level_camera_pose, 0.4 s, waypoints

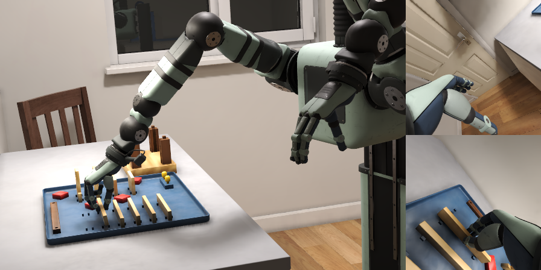R -282 513 1566, -1 100 -1, -97 -1 -25, 5, tips 11 30 105, 17 47 106, 2 47 107, -8 34 56. L 177 288 1103, 0 100 0, 86 0 50, 81, tips 13 10 103, 18 -89 104, 3 -89 105, -11 -90 102. Base. Camera 554, -1 22 98, 100 7 0
R430628642499600499403499475005t500500500i500500500m500500500r500500500 L544572526500600500586500550081t500500500i500500500m500500500r500500500 B500500500

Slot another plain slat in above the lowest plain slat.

R430614654500600499403500475000t499508497i500496499m501495498r500500499
